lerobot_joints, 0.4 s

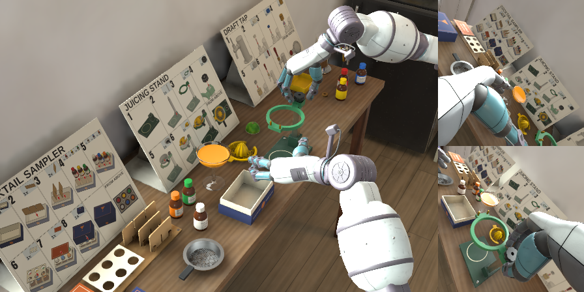R joints 48 54 -28 114 56 -80 19, 656 -299 213, -1 -2 -100, 95 33 -2, 38, tips 21 28 153, 34 87 154, 9 88 155. L joints 35 35 -35 129 18 -66 124, 642 23 240, 41 -84 -35, -80 -52 31, 119, tips 21 14 152, 30 -130 154, 6 -130 154. Torso joints 554. Base. Camera 423 1129 1163, 26 -74 -63, -95 -33 0
{"right_j1.pos": 47.7, "right_j2.pos": 53.9, "right_j3.pos": -28.2, "right_j4.pos": 114.3, "right_j5.pos": 55.8, "right_j6.pos": -80.2, "right_j7.pos": 18.8, "right_grip.pos": 32, "right_thumb_x.pos": 21.4, "right_thumb_y.pos": 28.2, "right_thumb_z.pos": 153.2, "right_index_x.pos": 33.8, "right_index_y.pos": 86.6, "right_index_z.pos": 154.2, "right_middle_x.pos": 9.4, "right_middle_y.pos": 87.6, "right_middle_z.pos": 154.8, "left_j1.pos": 35.2, "left_j2.pos": 34.8, "left_j3.pos": -35.0, "left_j4.pos": 129.0, "left_j5.pos": 18.2, "left_j6.pos": -66.3, "left_j7.pos": 123.6, "left_grip.pos": 100, "left_thumb_x.pos": 21.4, "left_thumb_y.pos": 13.5, "left_thumb_z.pos": 151.9, "left_index_x.pos": 29.9, "left_index_y.pos": -129.6, "left_index_z.pos": 153.6, "left_middle_x.pos": 5.8, "left_middle_y.pos": -130.1, "left_middle_z.pos": 154.5, "t1.pos": 553.7, "forward.pos": 0.0, "left.pos": 0.0, "turn_left.pos": 0.0}

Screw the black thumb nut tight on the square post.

{"right_j1.pos": 52.6, "right_j2.pos": 52.7, "right_j3.pos": -29.2, "right_j4.pos": 101.1, "right_j5.pos": 85.2, "right_j6.pos": -81.3, "right_j7.pos": -31.3, "right_grip.pos": 21, "right_thumb_x.pos": 21.2, "right_thumb_y.pos": 35.0, "right_thumb_z.pos": 153.2, "right_index_x.pos": 33.9, "right_index_y.pos": 78.4, "right_index_z.pos": 154.5, "right_middle_x.pos": 9.4, "right_middle_y.pos": 81.4, "right_middle_z.pos": 154.8, "left_j1.pos": 35.2, "left_j2.pos": 34.8, "left_j3.pos": -35.0, "left_j4.pos": 129.0, "left_j5.pos": 18.2, "left_j6.pos": -66.3, "left_j7.pos": 123.6, "left_grip.pos": 100, "left_thumb_x.pos": 21.3, "left_thumb_y.pos": 13.5, "left_thumb_z.pos": 151.9, "left_index_x.pos": 29.9, "left_index_y.pos": -129.5, "left_index_z.pos": 153.6, "left_middle_x.pos": 5.8, "left_middle_y.pos": -130.0, "left_middle_z.pos": 154.5, "t1.pos": 553.7, "forward.pos": 0.0, "left.pos": 0.0, "turn_left.pos": 0.0}
